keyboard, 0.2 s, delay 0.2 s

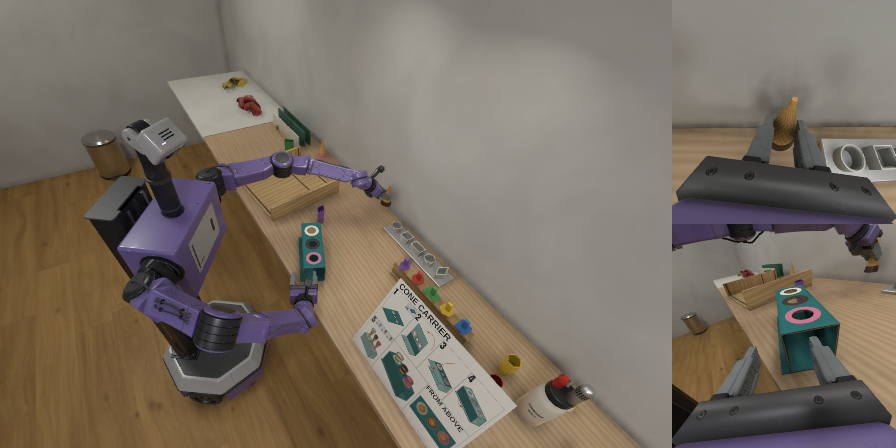R -51 986 688, -6 24 97, 100 -2 7, 69. L 308 953 1155, 72 63 30, 39 0 -92, 30. Base. Camera 1065, 5 71 70, 100 -7 0

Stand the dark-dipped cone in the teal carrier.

R> d2 r10 s19 i5 e3 j6 L> a25 r15 s27 k5 q1 j1 x2
